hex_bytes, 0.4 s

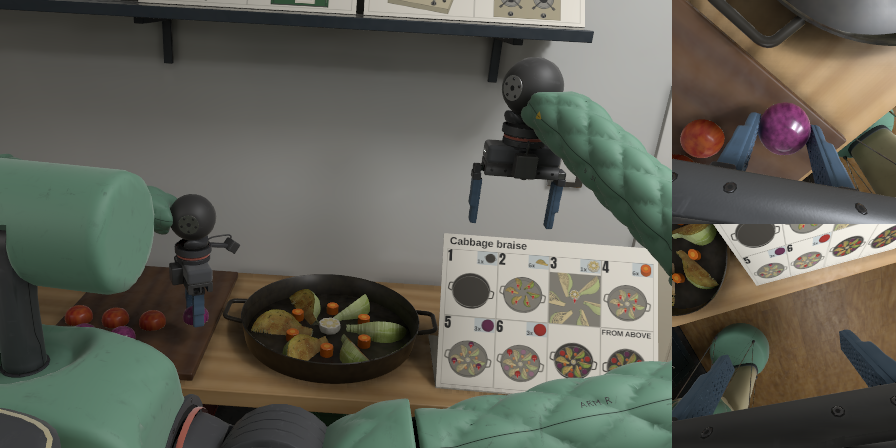R 301 326 915, 0 100 0, 100 0 -9, 110. L -253 621 1069, -1 100 -1, 43 0 -90, 48. Camera 705, 2 36 93, 100 -5 0

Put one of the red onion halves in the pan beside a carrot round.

8037F17FB8008007FF000C3094F8138008007FF9D5
